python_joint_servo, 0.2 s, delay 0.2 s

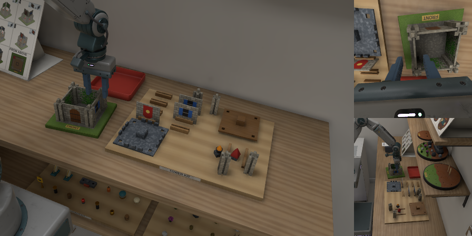R joints -20 27 -22 111 14 44 -19, 526 22 109, 1 0 -100, -15 99 0, 42. Torso joints 533. Camera -165 -442 685, 75 22 -63, 35 -93 9
arm.servo_j([-0.354, 0.467, -0.383, 1.942, 0.249, 0.770, -0.323])
arm.gripper.move(0.042)
torso.move(0.533)

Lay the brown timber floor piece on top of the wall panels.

arm.servo_j([-0.188, 0.482, -0.404, 1.862, 0.300, 0.780, -0.514])
torso.move(0.532)
